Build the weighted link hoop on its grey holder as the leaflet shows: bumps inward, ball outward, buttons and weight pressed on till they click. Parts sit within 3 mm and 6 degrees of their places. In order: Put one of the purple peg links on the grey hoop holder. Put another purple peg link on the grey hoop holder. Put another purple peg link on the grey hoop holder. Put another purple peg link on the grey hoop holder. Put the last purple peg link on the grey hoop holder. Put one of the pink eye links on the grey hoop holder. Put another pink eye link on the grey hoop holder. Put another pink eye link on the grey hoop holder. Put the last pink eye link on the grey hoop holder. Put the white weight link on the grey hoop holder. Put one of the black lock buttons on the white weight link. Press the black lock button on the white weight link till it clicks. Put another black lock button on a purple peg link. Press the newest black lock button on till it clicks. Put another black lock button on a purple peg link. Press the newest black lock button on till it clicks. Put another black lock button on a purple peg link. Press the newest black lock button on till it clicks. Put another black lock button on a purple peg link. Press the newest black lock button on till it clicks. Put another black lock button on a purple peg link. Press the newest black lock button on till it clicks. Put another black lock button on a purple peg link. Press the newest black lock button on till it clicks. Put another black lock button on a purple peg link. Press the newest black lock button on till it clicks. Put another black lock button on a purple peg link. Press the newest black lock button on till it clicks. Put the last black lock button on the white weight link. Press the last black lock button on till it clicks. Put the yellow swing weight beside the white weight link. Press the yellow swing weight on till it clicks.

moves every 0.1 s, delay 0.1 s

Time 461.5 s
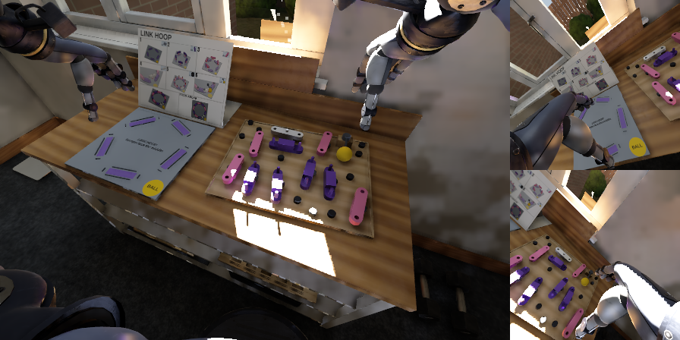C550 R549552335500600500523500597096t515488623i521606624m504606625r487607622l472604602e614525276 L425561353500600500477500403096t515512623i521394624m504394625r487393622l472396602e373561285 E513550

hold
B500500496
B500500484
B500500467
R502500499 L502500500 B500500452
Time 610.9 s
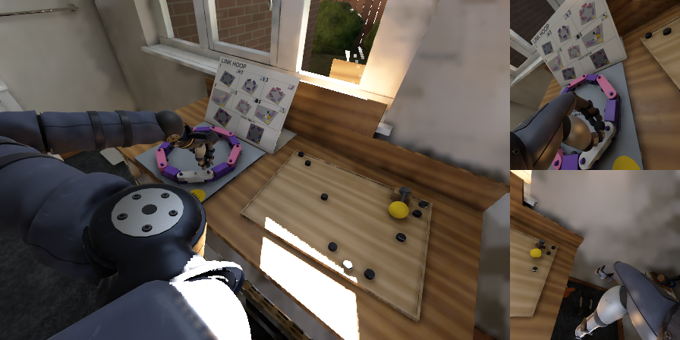C543 R607554272500600500583500555096t515488623i521606624m504606625r487607622l472604602e614527184 L461614382500600499473499404014t515471625i524441625m506442625r490458556l478459551e396542308 E556543

hold
hold
L500507500501500499500
L500514501
L500514501
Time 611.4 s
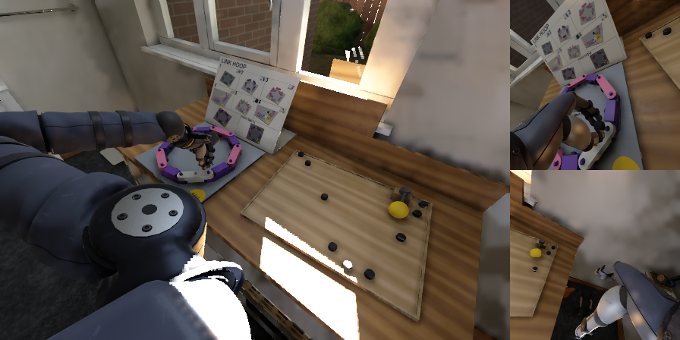C543 R607554272500600500583500556096t515488623i521606624m504606625r487607622l472604602e614527184 L461615382500600500473500404014t515471625i524441625m506442625r490458556l478459551e396542308 E556543

L500510500t500487496r499499499l500499500
L500507500
L500505500
L500504500
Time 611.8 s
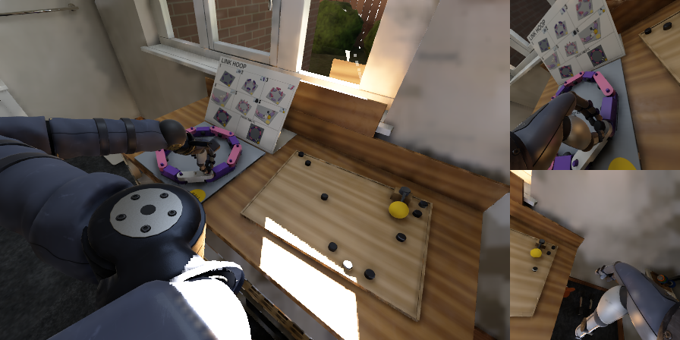C543 R607554272500600500583500556096t515488623i521606624m504606625r487607622l472604602e614527184 L461620383501600500473500404014t514470624i524441625m506442625r490457556l478458551e397544310 E556543

L500505499t501489498i499504499m500506498
L500505500t501490498m500505498
L500503500
hold
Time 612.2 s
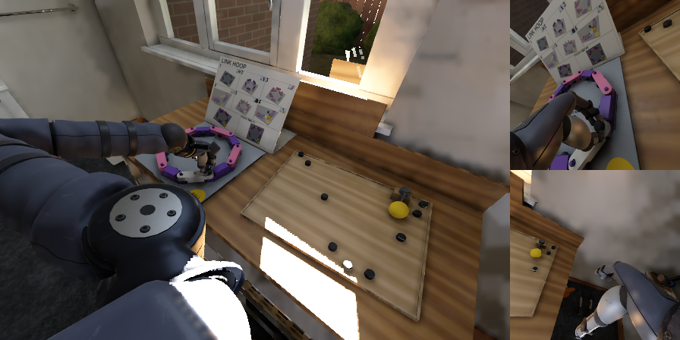C543 R607554272500600500583500556096t515488623i521606624m504606625r487607622l472604602e614527184 L461622383501600500473500404015t514471625i524441625m506442626r489457556l478458551e397544310 E556543

Lt501489497
Lt501488497i499505499
Lt501486496i499506498m500506497
hold
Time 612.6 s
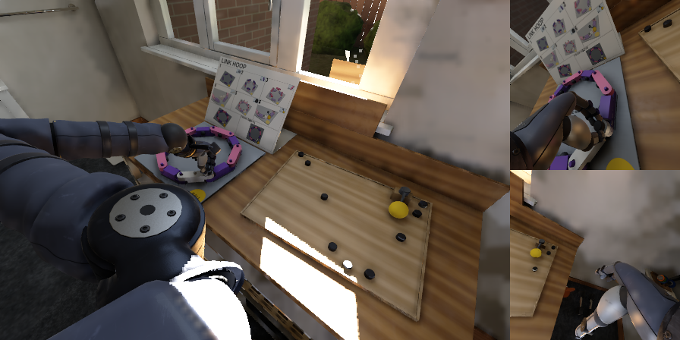C543 R607554272500600500583500555096t515488623i521606624m504606625r487607622l472604602e614527184 L461622383501600500473501404015t514471625i524440626m506442625r489457556l478458551e397544310 E556543

hold
Lt501493498i499503499m500503499
L500500500t500501500i500500501m500500501
L500499500t500502500i500498500m500499500
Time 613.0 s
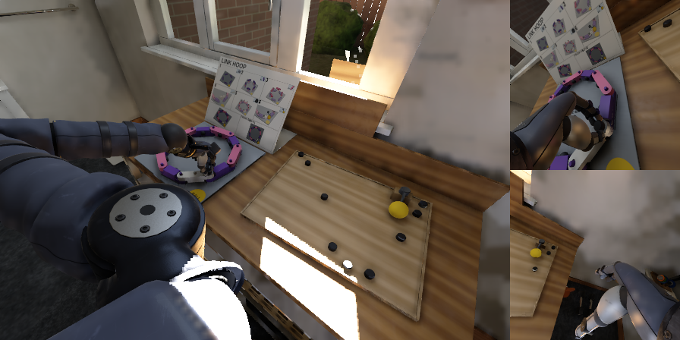C543 R607554272500600500583500555096t515488623i521606624m504606625r487607622l472604602e614527184 L461622383500600500473500404015t514471624i524441625m507442625r489457556l478458551e397544310 E556543

L500497500t500503500i500497500m500498500
L500493500t500503500i500496500m500496500
L500490500t500506500i500491500m500490500r500501502l500501501e499500497
L500490500t500503500r501503503l501502505
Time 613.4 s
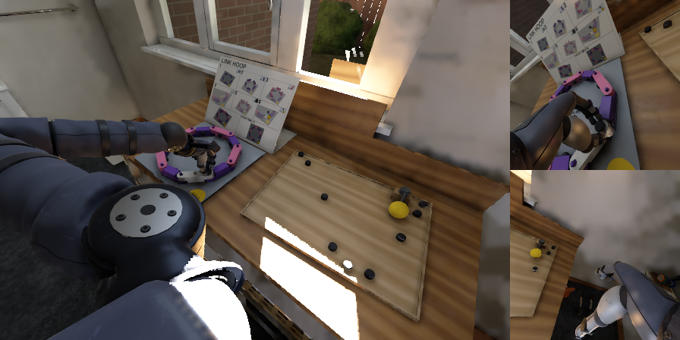C543 R607554272500600500583500555096t515488623i521606624m504606625r487607622l472604602e614526184 L461620382500600500473500404023t514475625i524436626m507438626r489457556l478458551e396544309 E556543

L501491502r500501505l500501503
L503495510t501499500r500501503l501502503
L506499517r500500502l501502503
L505503514r500500502
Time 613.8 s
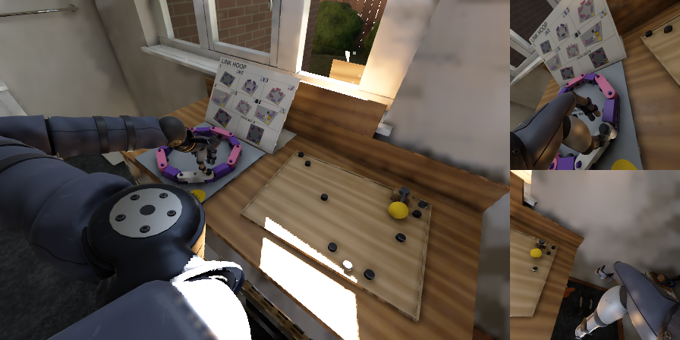C543 R607555272500600500583500556096t515488623i521606624m504606625r487607622l472604602e614527184 L462618384500600500473501404032t514477625i524430626m507430626r490459560l478460555e397544310 E556543

L502505506500501501500r500500502
L499504500r500500502l500500502
L500502499500500500500r500500502
Lr500500502
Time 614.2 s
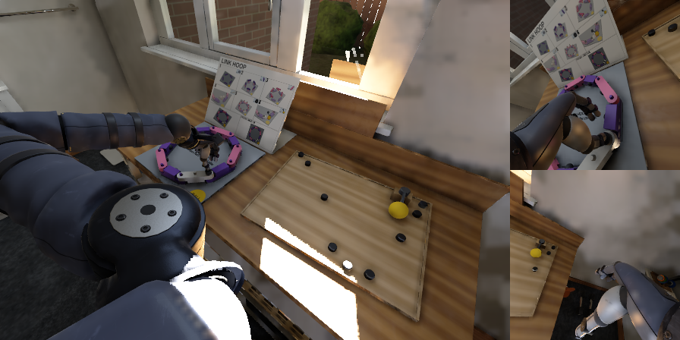C543 R607555272500600500583500555096t515488623i521606624m504606625r487607622l472604602e614527184 L463619388500600500472500404031t515476625i524430626m507430626r490459563l479462558e398544314 E556543

L500502500r500500502
Ll501499501
hold
Lt500501500
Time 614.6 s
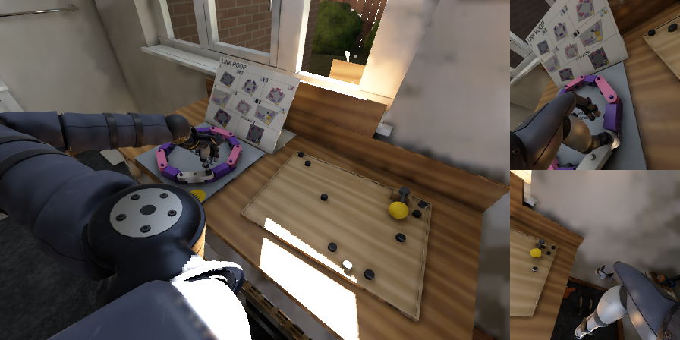C543 R607555272500600500583500555096t515488623i521606624m504606625r487607622l472604602e614527184 L463619388500600500473500404031t515476624i524430626m507430626r490459565l479461560e398544314 E556543

hold
hold
L500504500
L500506500
L500508500t500501500
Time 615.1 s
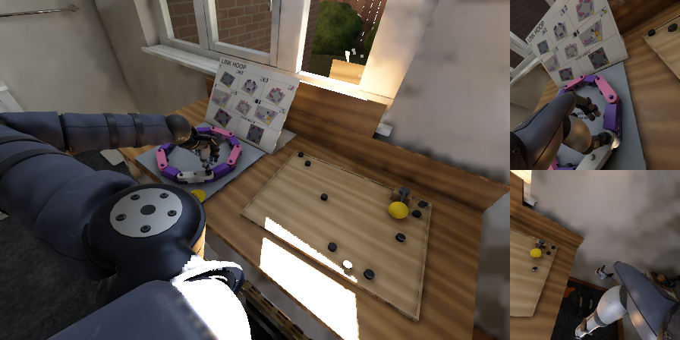C543 R607555272500600500583500555096t515488623i521606624m504606625r487607622l472604602e614527184 L463620388500600500473500404031t515476624i524430626m507430626r490459566l479461560e399544315 E556543

L500509500
L499509500
L499508500
L499505500t501502501
L499501500
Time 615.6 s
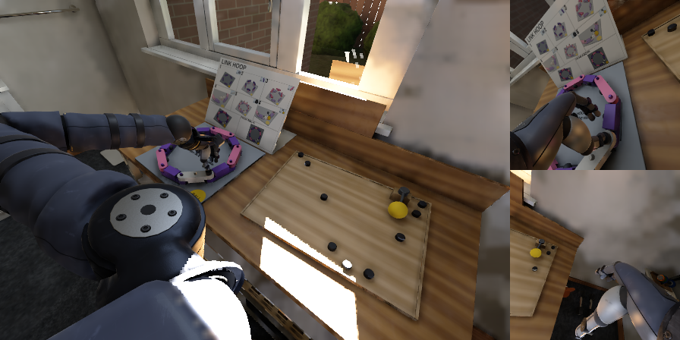C543 R607555272500600500583500556096t515488623i521606624m504606625r487607622l472604602e614527185 L463620388500600500473500404031t514476624i524430626m507430626r490459566l479461560e399544315 E556543

hold
Lt501503502
Lt501502501
hold
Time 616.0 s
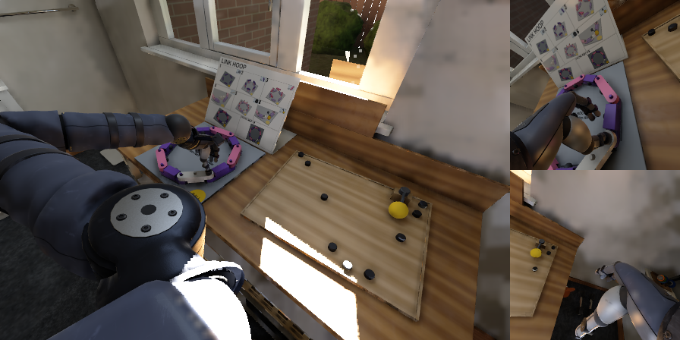C543 R607555272500600500583500555096t515488623i521606624m504606625r487607622l472604602e614527184 L463620388500600500473500404031t515476625i524430626m507430626r490459566l479461560e399544315 E556543

L500502500
Lt501503501
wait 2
L500498499t501503500
L499495498
L497495490
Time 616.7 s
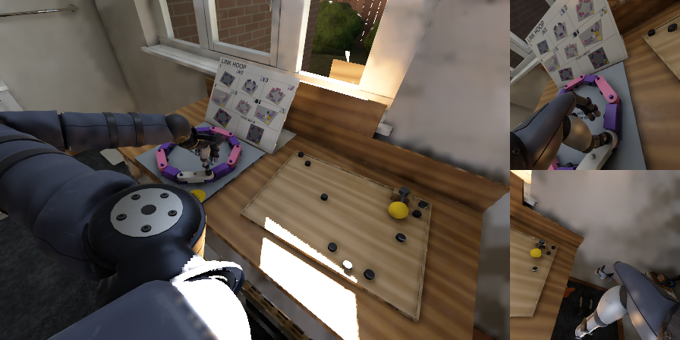C543 R607555272500600500583500556096t515488623i521606624m504606625r487607622l472604602e614527184 L463619387500600500473500404033t516478625i524430626m507430626r490459566l479461560e399544314 E556543

L494498482t499499500
L495503486
L498507495t499498500e497505495
L500510500
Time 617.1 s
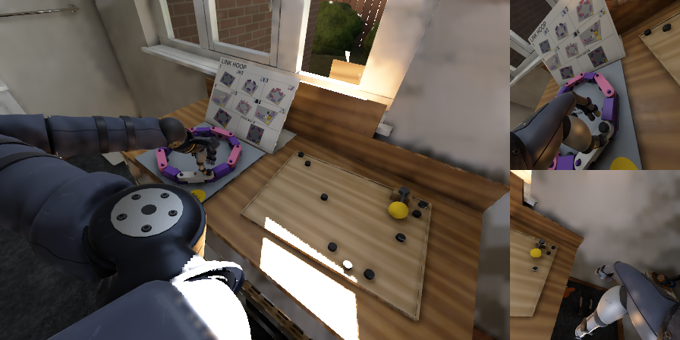C543 R607554272500600500583500555096t515488623i521606624m504606625r487607622l472604602e614527184 L461619383500600500473500404032t515477625i524430626m507430626r490459566l479461560e397543310 E556543

L500511500500500500500
L500506500
hold
hold
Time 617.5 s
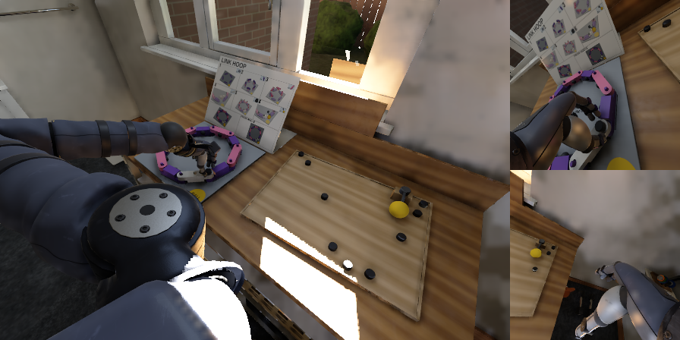C543 R607554272500600500583500556096t515488623i521606624m504606625r487607622l472604602e614526184 L461622383500600500473500404032t515476625i524430626m507430626r490459566l479461560e397544310 E556543

hold
L500501500t500493500i500506500m500505500
Lm500506500
L500501500t500493499i500507499m500506499
Lt500499499i500507499m500506499
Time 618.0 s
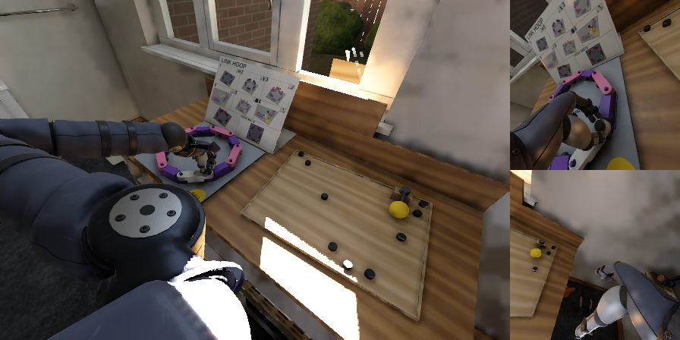C543 R607554272500600500583500556096t515488623i521606624m504606625r487607622l472604602e614526184 L461622383500600500473500404022t515472625i524435626m507435626r490459566l479461560e397544310 E556543

Lm500505500
Li500499500m500504500
Lm500505500
Lm500505500
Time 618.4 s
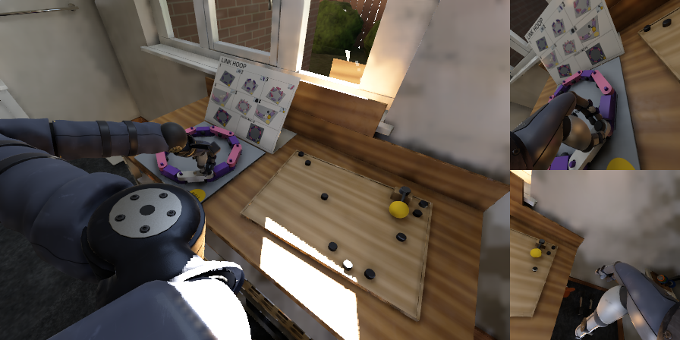C543 R607554272500600500583500556096t515488623i521606624m504606625r487607622l472604602e614526184 L461622383500600500473500404018t515472624i524438625m507441625r490459566l479461560e397544310 E556543

Lt501496499i499502500m499501499
Lt501492498i499504499m499501498r500500498l500500498
Lr500500497
Lt500492498m500503499r500500497l500500497
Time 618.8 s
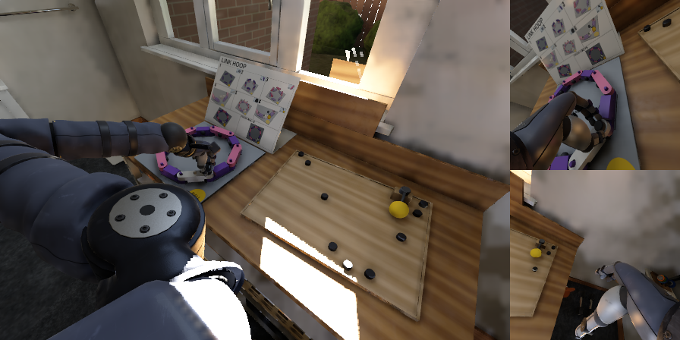C543 R607554272500600500583500555096t515488623i521606624m504606625r487607622l472604602e614526184 L461622383500600500473500404016t515471624i523439625m506442625r490459564l479461558e397544310 E556543

Lt500492498i500503499r500500497
Lr500500497l501499498
Lr500500497l501499498
L500498500r500500497l500499498
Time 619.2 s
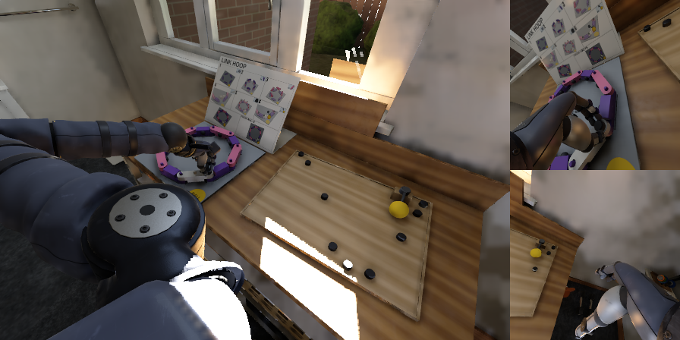C543 R607554272500600500583500555096t515488623i521606624m504606625r487607622l472604602e614526184 L461622383500600500473500404015t514471624i524439625m506442625r490459561l479460556e397544310 E556543

L500497500
Lr500499498l500500498
hold
Li499504499r500499498l500499498
hold
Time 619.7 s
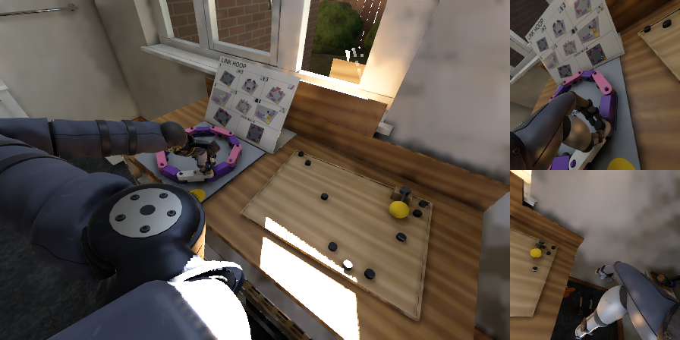C543 R607554272500600500583500556096t515488623i521606624m504606625r487607622l472604602e614526184 L461621383500600500473500404015t515470624i524439625m506442625r490458557l478459552e397544310 E556543

hold
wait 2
L500501500t500496499i500502499m500502499
L500502500t499500500i500501500m500501500
Lt500502500i500498500m500498500
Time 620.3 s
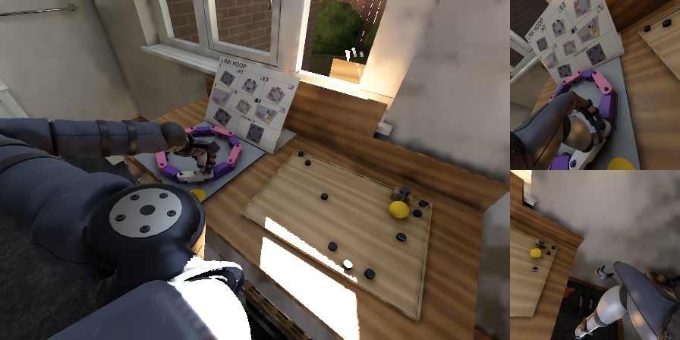C543 R607554272500600500583500556096t515488623i521606624m504606625r487607622l472604602e614526184 L461622383500600500473500404016t514471624i524439625m506442625r490458557l478458552e397544310 E556543

L501497500t500502500i500497500m500497500
L501488500t500503500i500495500m500495500
L503482500t500507500i500492500m500488500r500501502l500501501
L518485504500504500500t501509500i500489500m500486500l501502503
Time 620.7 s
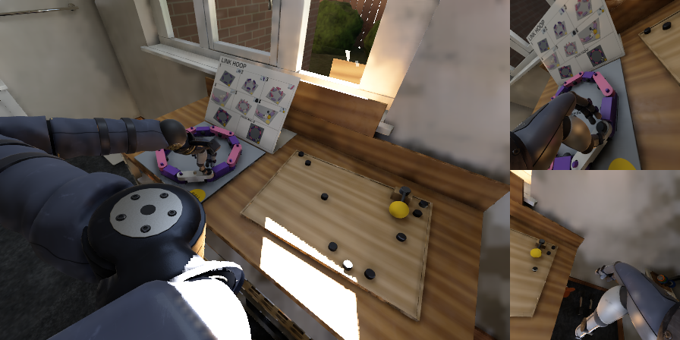C543 R607554272500600500583500555096t515488623i521606624m504606625r487607622l472604602e614526184 L462618383500600500473500404027t514476624i524433625m506435625r490459557l478459552e397543309 E556543

L538492508500508500500t501506500r500501506l500501502
L553498512500511500500r500501504l501501506
L560500515500513500500e525513546
L563500515500514500500r500500502e530515547
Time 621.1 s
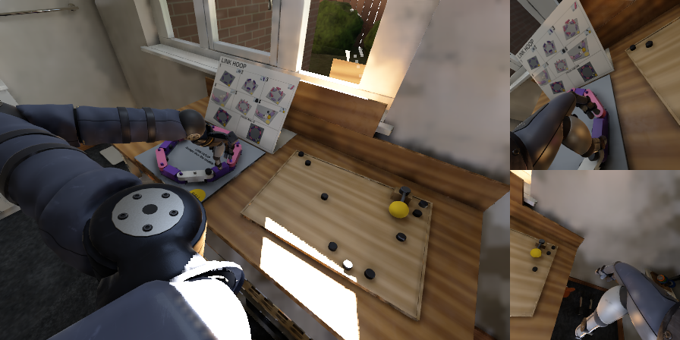C543 R607554272500600500583500555096t515488623i521606624m504606625r487607622l472604602e614527184 L478616386500600500461500408042t515482624i524425625m506425625r490460562l479461557e401544320 E556543

L563499514500514500500r500500502
L563500513500513500500r500500502l500500501
L564500514501513500500r500500502
L564500514501514500500
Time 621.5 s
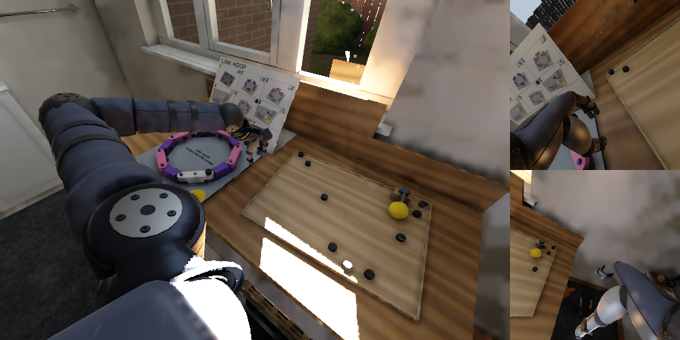C543 R607555272500600500583500555096t515488623i521606624m504606625r487607622l472604602e614527184 L509616393500600500441500419042t515482624i524425625m506425625r491460565l479461560e421551343 E556543

L563499514500514500500
L562499514500513499500
L562501514501513499500
L559509513501513500500
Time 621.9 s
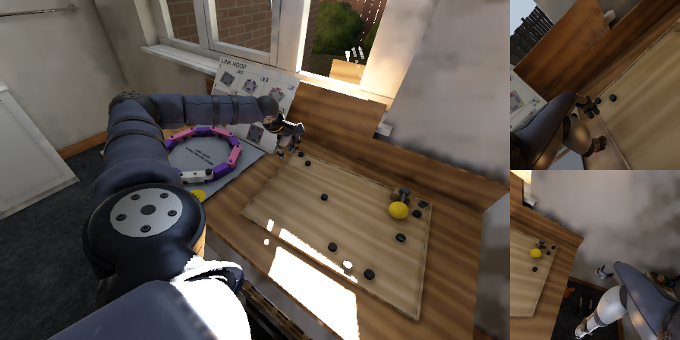C543 R607555272500600500583500555096t515488623i521606624m504606625r487607622l472604602e614527184 L533616398500600499428500431042t515482624i524425625m506425625r491460565l479461560e437555353 E556543

L553518512501512500500e550508515
L535523508501507499500e536506509
L515522504501503499500e517506503
L502515501e504506500
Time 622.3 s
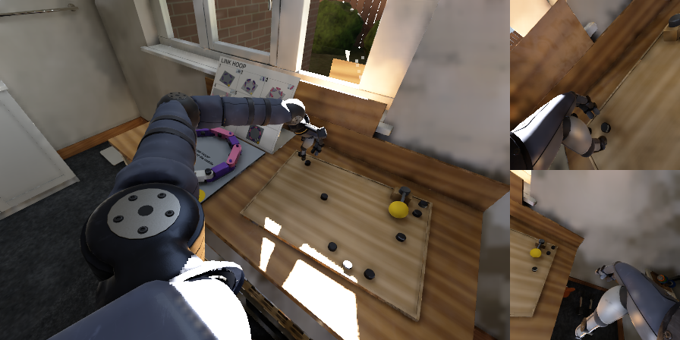C543 R607554272500600500583500555096t515488623i521606624m504606625r487607622l472604602e613527184 L552625402499600500418499442042t515482624i524425625m506425625r491460565l479461560e458560360 E556543

hold
hold
hold
hold
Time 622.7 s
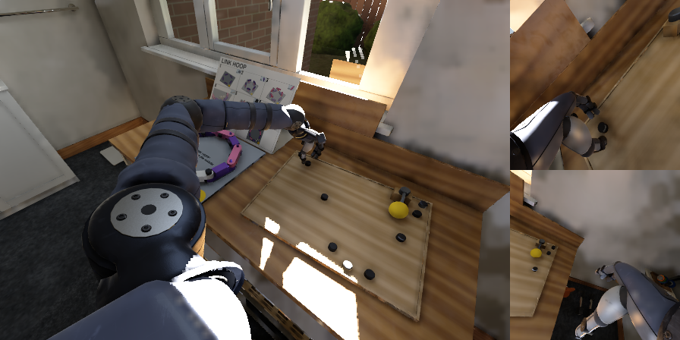C543 R607555272500600500583500556096t515488623i521606624m504606625r487607622l472604602e614527184 L552627402500600500418500442042t515482624i524425625m506425625r491460565l479461560e459561360 E556543

L499500500
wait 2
L500508501t500496500i500503500m500504500
L499515502i500504500m500505500
L499514501t500496500m500505500
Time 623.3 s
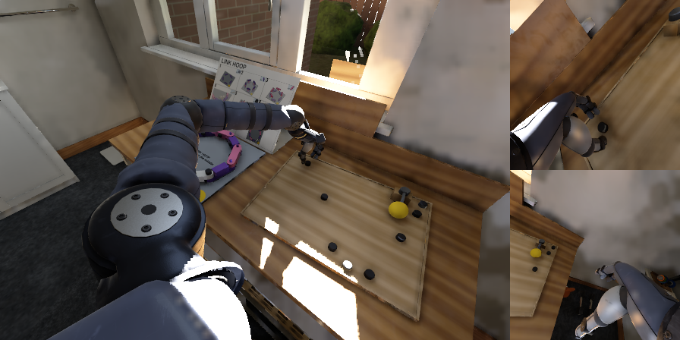C543 R607555272500600500583500555096t515488623i521606624m504606625r487607622l472604602e614527184 L552628403500600500419500442041t515481624i524425625m506426625r491460565l479461560e459561360 E556543

L500509500t500496500i500504500m500505500
Li500504500m500505500
L500501499t500497500i500504500m500505500
Lt500496500i500504500m500505500
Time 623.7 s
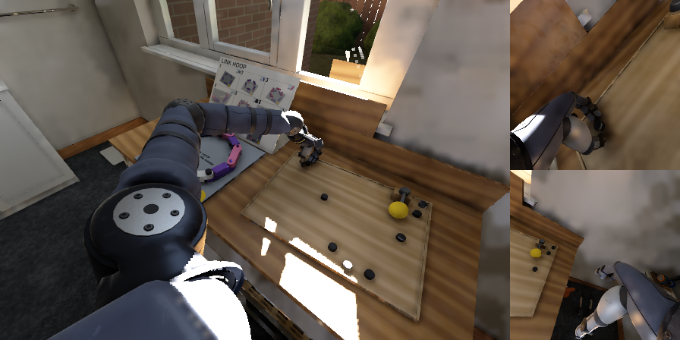C543 R607555272500600500583500555096t515488623i521606624m504606625r487607622l472604602e614527184 L552632403500600500419500442029t515476624i524431625m506433625r491460565l479461560e460562360 E556543

Lt500496500i500504500m500505500
Lt500495500i500504500m500505500
Lt500495500i500504500m500505500
Lt500495500i500504501m500505500
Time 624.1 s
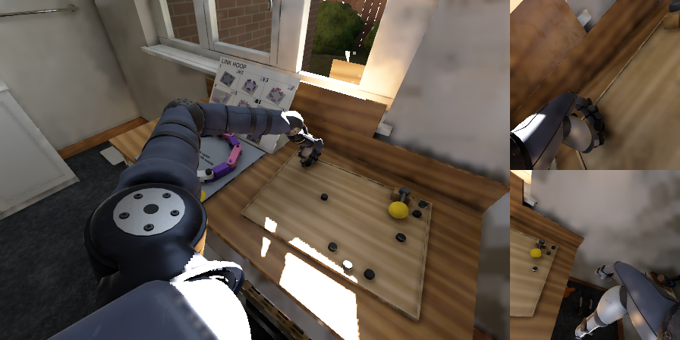C543 R607555272500600500583500555096t515488623i521606624m504606625r487607622l472604602e614527184 L551632403500600500419500442020t515473625i524436625m506440625r491460565l479461560e460562360 E556543

L500502501t500494500i500504501m500505500
Lt500499500i500505500m500500499
L500501501i500507499m500499499
L500498500t500493499i499503499m500503499
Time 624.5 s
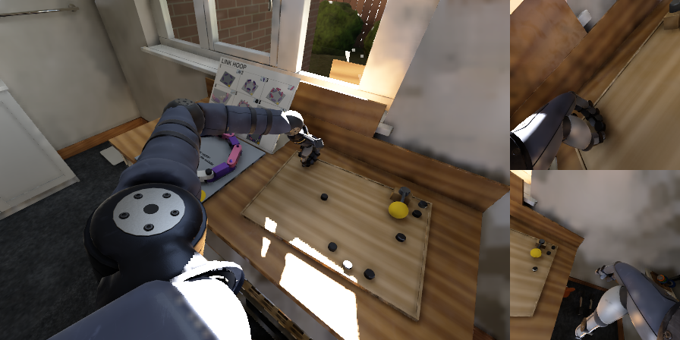C543 R607555272500600500583500555096t515488623i521606624m504606625r487607622l472604602e614527184 L552632403500600500418500442017t515473625i524441626m506442625r491460565l479461560e460562360 E556543

L499493500t501488498i499503499m500506499r500500499l500500499
L500484500500500500500t502484496i498504498m500507498r500500497l500500497
L500478500t501488497m500505498l501500497
L500484500i499506498m500506497r500500497
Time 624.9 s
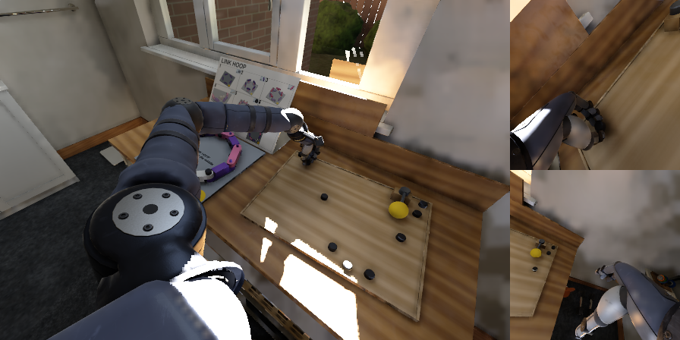C543 R607555272500600500583500556096t515488623i521606624m504606625r487607622l472604602e614527184 L551629403500600500419500442014t515471625i524441626m506443626r491460564l479461558e459561360 E556543

Lr500500497l501499498
Lm499506497l500500498
Lt501488497r500500497l500500498
Ll500500498
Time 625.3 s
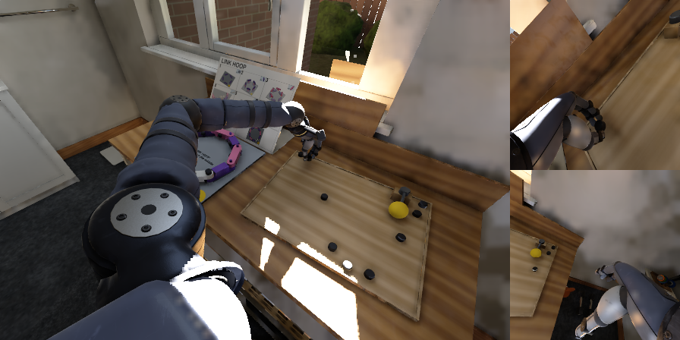C543 R607555272500600500583500556096t515488623i521606624m504606625r487607622l472604602e614527184 L551625403500600500419500442014t515471625i524441626m506443626r491460560l479460555e458560360 E556543

Lr499499498l500499498
Lr499499498l500499498
Lt501487496l500499498
L500498500i498507498m500506497r500499499
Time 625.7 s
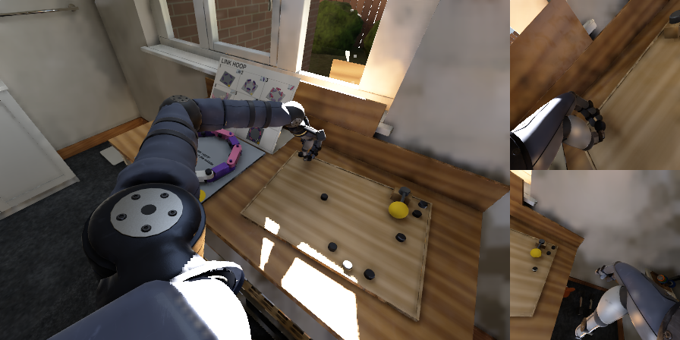C543 R607555272500600500583500556096t515488623i521606624m504606625r487607622l472604602e614527184 L551625403500600500419500442014t515471625i524441626m506443625r490460557l479459552e458560360 E556543

L497489499l500499499
L491479499500499500500r500498499
L471477498500496500500t501486496
L452482496500493500500m500507497
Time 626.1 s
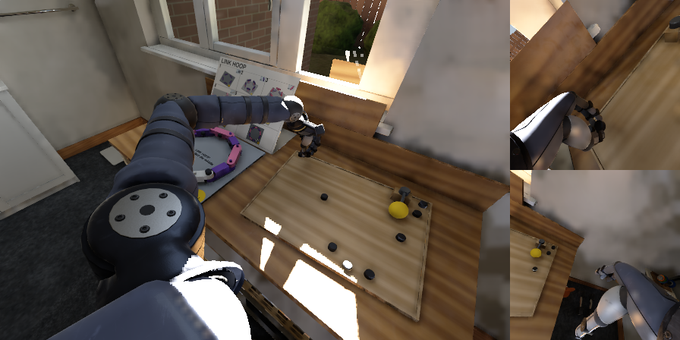C543 R607555272500600500583500556096t515488623i521606624m504606625r487607622l472604602e613527184 L548619402500600500419500441014t515471625i524441626m506443625r490458556l478458551e456559359 E556543

L441490495500492500500
L438496494499492500500
L438499495499492500500
L438499495499492500500
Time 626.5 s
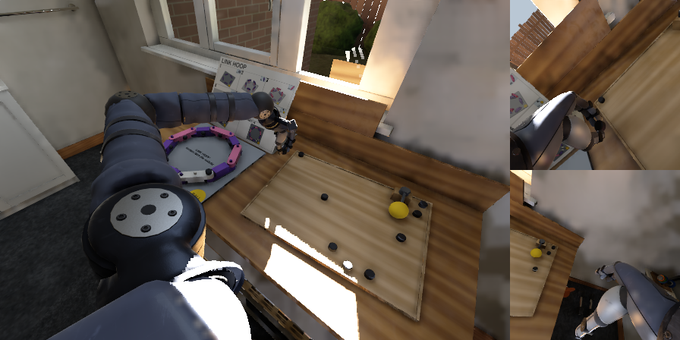C543 R607555272500600500583500556096t515488623i521606624m504606625r487607622l472604602e614527184 L523615401500600500427500432014t515471625i524441626m507443625r490457556l478458551e436555353 E556543

L438499495500491500500e456491470
L438499495500491500500
L438499495499492500500
L440499495499493501500
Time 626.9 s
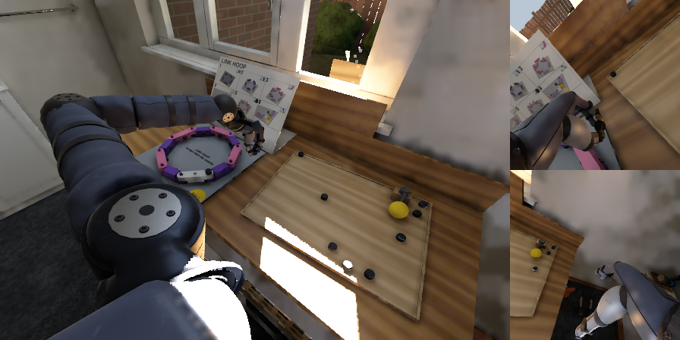C543 R607554272500600500583500556096t515488623i521606624m504606625r487607622l472604602e614527184 L494615399501600500437501422014t515471625i524441626m507443625r490457556l478458551e413549336 E556543

L453499496500494501500
L469499497500496501500
L486500499
L496500500499499500500
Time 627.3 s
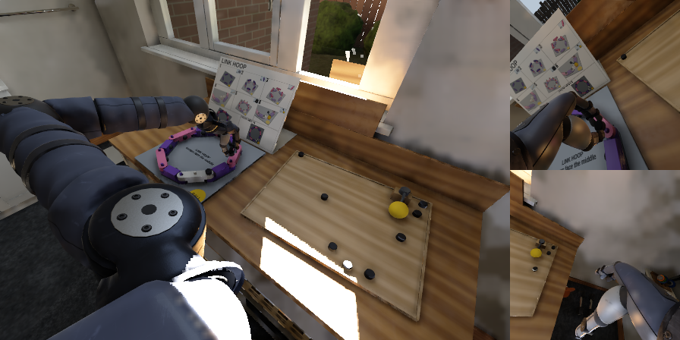C543 R607554272500600500583500555096t515488623i521606624m504606625r487607622l472604602e614527184 L479614397500600500442500418014t515471625i524441626m507443625r490457556l478458551e406546328 E556543

hold
hold
hold
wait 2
L500508500501500500500e500505501
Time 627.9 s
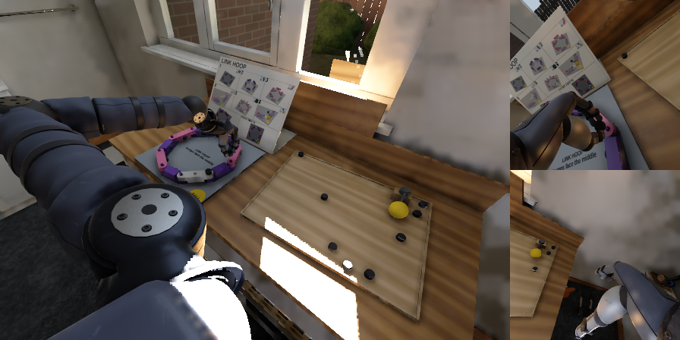C543 R607554272500600500583500556096t515488623i521606624m504606625r487607622l472604602e614527184 L479614397500600499443500418014t515471625i524441626m507443625r490457556l478458551e406546327 E556543

L500515501
L500514501
L500511500
L501507499
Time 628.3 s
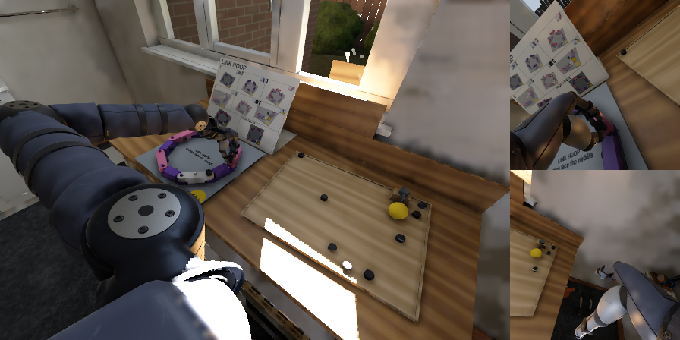C543 R607555272500600500583500556096t515488623i521606624m504606625r487607622l472604602e614527184 L479620398500600500443500418014t515471625i524441626m507443625r490457556l478458551e406548328 E556543

L500505499
L500504500
L500505500
L500504500
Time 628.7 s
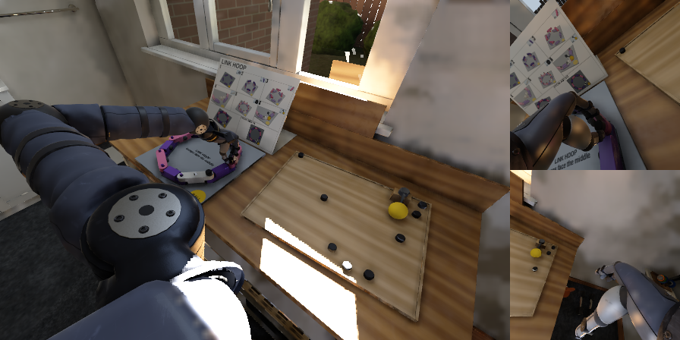C543 R607555272500600500583500555096t515488623i521606624m504606625r487607622l472604602e614527184 L479623398500600500443500418014t515471625i524441626m507443625r490457556l478458551e407548329 E556543

L500503500
hold
hold
hold
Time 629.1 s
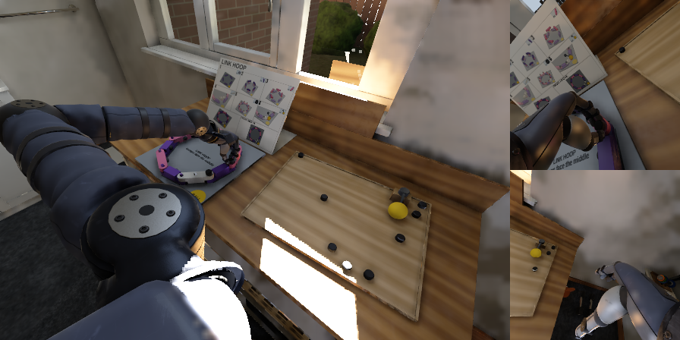C543 R607555272500600500583500555096t515488623i521606624m504606625r487607622l472604602e614527184 L479623398500600501443500418014t515471625i524441626m507444625r490457556l478458551e407548329 E556543

hold
Lt500487497m499508497
hold
hold
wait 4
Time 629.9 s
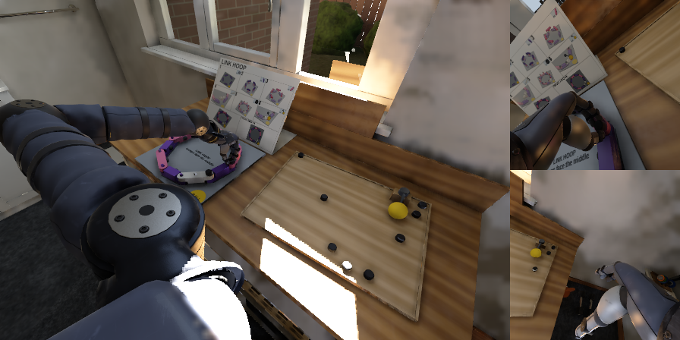C543 R607555272500600500583500556096t515488623i521606624m504606625r487607622l472604602e614527184 L479623398500600500443500418013t515471625i524441626m506444625r490457556l478458551e407548329 E556543

hold
L499501500t500488497i500505498m500506497
L499500500t500495499i500502499m500502499
L499499500t500501500i500499500m500499500
L500497500t500502500i499498500m500498500
L500493500t500503500i499497500m500497500
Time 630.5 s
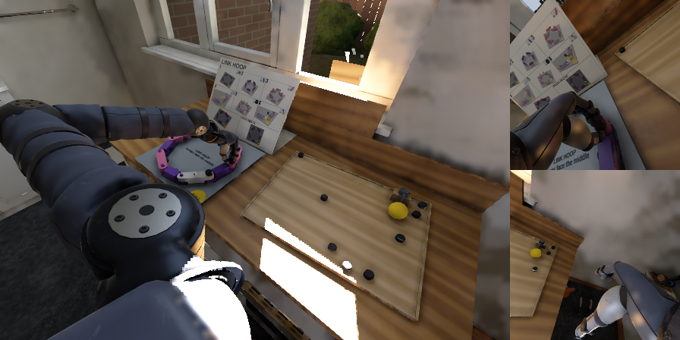C543 R607555272500600500583500556096t515488623i521606624m504606625r487607622l472604602e614527184 L479623398500600500443500418015t515472625i524440626m506443625r490457556l478458551e407548329 E556543

L500490500t500503500i500496500m500496500
L500489500t500507500i500491500m500488500r500500503l501502502
L501491501t500503500m500490500r500501504l501502503
L508495508t500500499r500503504l500502506
